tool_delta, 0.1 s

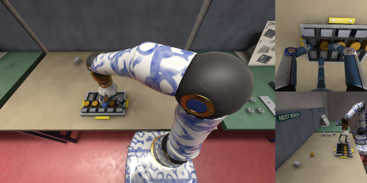R -135 485 282, 1 100 1, -88 1 48, 46, tips 0 -31 147, 27 15 147, -27 16 147. Base. Head 0 55. Camera 1416, 0 82 57, 100 0 0

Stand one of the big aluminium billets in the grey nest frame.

R459479489500500495502t500499500i501501500m499501500 B500500500 E499500
